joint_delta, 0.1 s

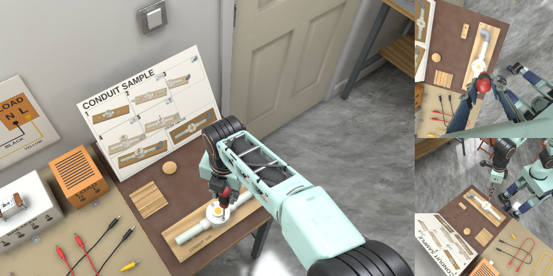R joints 21 15 33 105 -11 61 -130, 475 44 236, 3 -3 -100, -57 -82 1, 31. Torso joints 332. Camera 109 147 1082, 54 -10 -84, -21 -98 -2

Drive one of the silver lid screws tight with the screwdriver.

R495501497507494489516495
